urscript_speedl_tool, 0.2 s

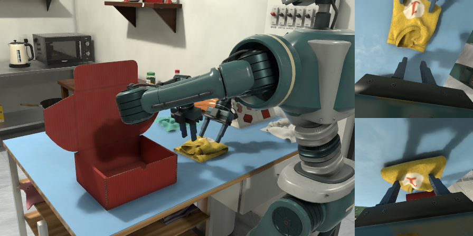R 149 520 1246, -39 82 -42, 73 0 -68, 75. L 57 461 1108, 16 97 19, 74 1 -67, 35. Base. Camera 570, 1 33 94, 100 -3 0

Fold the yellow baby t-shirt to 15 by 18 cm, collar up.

speedl(in_tool([0.008, 0.000, 0.019, 0.00, 0.00, 0.00]), a=5) # right
rq_move(81) # right
speedl(in_tool([0.000, 0.000, 0.000, 0.00, 0.00, 0.00]), a=5) # left
rq_move(174) # left
set_base([0.000, 0.000, 0.00])
